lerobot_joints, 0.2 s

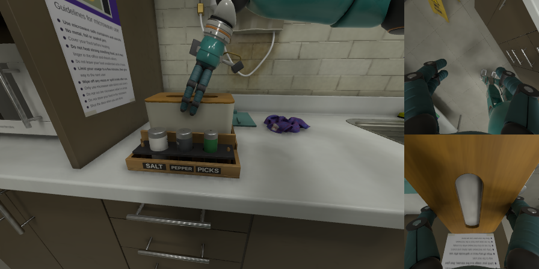R joints 68 72 -48 102 90 -76 -97, 514 -245 1001, 25 27 -93, -78 63 -3, 115, tips 0 -69 146, 12 63 147, -12 63 147. L joints 59 126 -34 135 -67 75 -42, 302 379 1113, 26 7 -96, 18 -98 -2, 90, tips 0 54 145, 12 -53 146, -12 -53 147. Torso joints 483. Base. Head -34 24. Camera 185 -52 1072, 76 -51 -41, -56 -83 0
{"right_j1.pos": 68.5, "right_j2.pos": 71.6, "right_j3.pos": -48.3, "right_j4.pos": 102.1, "right_j5.pos": 90.3, "right_j6.pos": -76.5, "right_j7.pos": -96.6, "right_grip.pos": 91, "right_thumb_x.pos": 0.0, "right_thumb_y.pos": -69.2, "right_thumb_z.pos": 146.0, "right_index_x.pos": 11.5, "right_index_y.pos": 62.8, "right_index_z.pos": 146.7, "right_middle_x.pos": -11.5, "right_middle_y.pos": 62.7, "right_middle_z.pos": 146.8, "left_j1.pos": 59.2, "left_j2.pos": 126.1, "left_j3.pos": -33.7, "left_j4.pos": 135.3, "left_j5.pos": -66.8, "left_j6.pos": 74.9, "left_j7.pos": -42.1, "left_grip.pos": 71, "left_thumb_x.pos": 0.0, "left_thumb_y.pos": 54.3, "left_thumb_z.pos": 145.3, "left_index_x.pos": 11.5, "left_index_y.pos": -52.9, "left_index_z.pos": 146.2, "left_middle_x.pos": -11.5, "left_middle_y.pos": -53.0, "left_middle_z.pos": 146.5, "t1.pos": 482.5, "forward.pos": 0.0, "left.pos": 0.0, "turn_left.pos": 0.0, "pan.pos": -34.0, "tilt.pos": 24.0}

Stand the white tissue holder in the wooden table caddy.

{"right_j1.pos": 66.6, "right_j2.pos": 71.1, "right_j3.pos": -48.9, "right_j4.pos": 102.2, "right_j5.pos": 88.7, "right_j6.pos": -74.7, "right_j7.pos": -96.8, "right_grip.pos": 79, "right_thumb_x.pos": 0.0, "right_thumb_y.pos": -33.1, "right_thumb_z.pos": 150.0, "right_index_x.pos": 11.5, "right_index_y.pos": 26.9, "right_index_z.pos": 147.6, "right_middle_x.pos": -11.5, "right_middle_y.pos": 24.8, "right_middle_z.pos": 147.7, "left_j1.pos": 59.2, "left_j2.pos": 126.1, "left_j3.pos": -33.8, "left_j4.pos": 135.3, "left_j5.pos": -66.8, "left_j6.pos": 74.9, "left_j7.pos": -42.2, "left_grip.pos": 71, "left_thumb_x.pos": 0.0, "left_thumb_y.pos": 54.8, "left_thumb_z.pos": 145.4, "left_index_x.pos": 11.5, "left_index_y.pos": -53.1, "left_index_z.pos": 146.2, "left_middle_x.pos": -11.5, "left_middle_y.pos": -53.1, "left_middle_z.pos": 146.2, "t1.pos": 482.7, "forward.pos": 0.0, "left.pos": 0.0, "turn_left.pos": 0.0, "pan.pos": -34.0, "tilt.pos": 24.0}
